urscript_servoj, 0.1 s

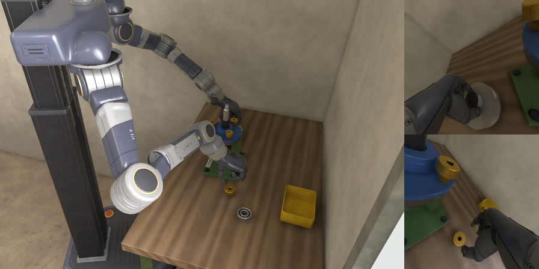R joints 66 59 -112 108 20 -61 63, 460 -197 71, 0 -1 -100, 100 0 0, 32, tips 15 14 124, 15 79 125, 6 43 74, -10 40 66, -21 39 59. L joints 46 61 -106 95 24 -60 69, 518 143 61, 0 -1 -100, -100 0 0, 19, tips 17 -23 124, 17 -70 125, 6 -45 63, -10 -42 56, -22 -41 51. Torso joints 580. Base. Camera 248 -970 821, 11 81 -58, 99 -12 2
servoj([1.1434, 1.0257, -1.9604, 1.8876, 0.3489, -1.0666, 1.0932]) # right
rq_move(170) # right
set_thumb([0.015, 0.014, 0.124]) # right
set_index([0.015, 0.079, 0.125]) # right
set_middle([0.006, 0.043, 0.074]) # right
set_ring([-0.010, 0.040, 0.066]) # right
set_little([-0.021, 0.039, 0.059]) # right
servoj([0.8061, 1.0621, -1.8523, 1.6566, 0.4126, -1.0522, 1.2039]) # left
rq_move(205) # left
set_thumb([0.017, -0.023, 0.124]) # left
set_index([0.017, -0.070, 0.125]) # left
set_middle([0.006, -0.045, 0.063]) # left
set_ring([-0.010, -0.042, 0.056]) # left
set_little([-0.022, -0.041, 0.051]) # left
set_torso([0.580])
set_base([0.000, 0.000, 0.0000])

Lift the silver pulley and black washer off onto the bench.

servoj([1.1456, 1.0231, -1.9643, 1.8857, 0.3440, -1.0630, 1.0943]) # right
servoj([0.8084, 1.0561, -1.8559, 1.6523, 0.4040, -1.0467, 1.2057]) # left
rq_move(246) # left
set_thumb([0.020, -0.051, 0.115]) # left
set_index([0.020, -0.042, 0.115]) # left
set_middle([0.007, -0.045, 0.063]) # left
set_little([-0.021, -0.040, 0.052]) # left
set_torso([0.582])
set_base([0.000, 0.000, -0.0002])
